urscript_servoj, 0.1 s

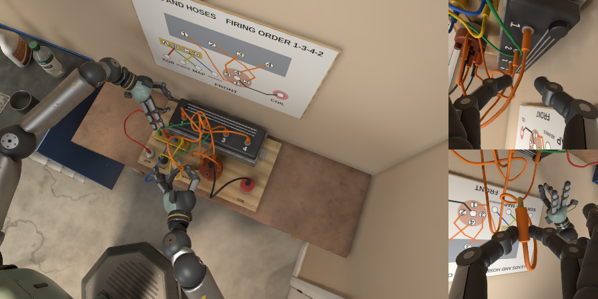R joints 72 46 -49 124 -56 -31 2, 621 -46 363, 75 57 -35, -66 71 -26, 7, tips 0 -13 144, 23 77 146, 0 12 145, -23 78 145. L joints 103 25 -112 39 -47 52 -25, 798 184 245, 28 -65 -71, 90 44 -5, 27, tips 0 23 145, 23 -102 130, 0 -21 147, -23 -102 129. Torso joints 703. Base. Camera 517 -283 1309, 23 18 -96, 59 -80 0
servoj([1.2578, 0.8014, -0.8567, 2.1564, -0.9843, -0.5361, 0.0331]) # right
rq_move(241) # right
set_thumb([0.000, -0.013, 0.144]) # right
set_index([0.023, 0.077, 0.146]) # right
set_middle([0.000, 0.012, 0.145]) # right
set_ring([-0.023, 0.078, 0.145]) # right
servoj([1.8005, 0.4303, -1.9575, 0.6784, -0.8289, 0.9018, -0.4278]) # left
rq_move(201) # left
set_thumb([0.000, 0.023, 0.145]) # left
set_index([0.023, -0.102, 0.130]) # left
set_middle([0.000, -0.021, 0.147]) # left
set_ring([-0.023, -0.102, 0.129]) # left
set_torso([0.703])
set_base([0.000, 0.000, 0.0000])

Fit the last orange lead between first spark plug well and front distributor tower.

servoj([1.2793, 0.7217, -0.9202, 2.1853, -1.1038, -0.7570, 0.2876]) # right
rq_move(255) # right
set_thumb([0.000, 0.024, 0.120]) # right
set_middle([0.000, -0.040, 0.090]) # right
servoj([1.8945, 0.5116, -1.9310, 0.7885, -0.9089, 0.8891, -0.4327]) # left
set_ring([-0.023, -0.102, 0.130]) # left
set_base([0.000, 0.000, -0.0006])
